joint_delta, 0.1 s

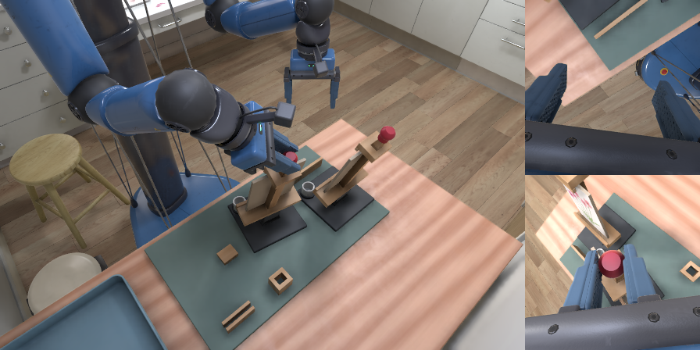R joints 3 10 113 35 -96 155, 552 -111 1107, 38 55 -74, 62 -75 -24, 27. L joints -11 4 115 1 -112 131, 455 142 1020, 11 -3 -99, -86 -50 -8, 94. Torso joints 817. Base. Camera 742 -450 1542, -37 51 -78, 81 59 0

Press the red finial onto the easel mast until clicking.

R500493497500508493473 B500500500
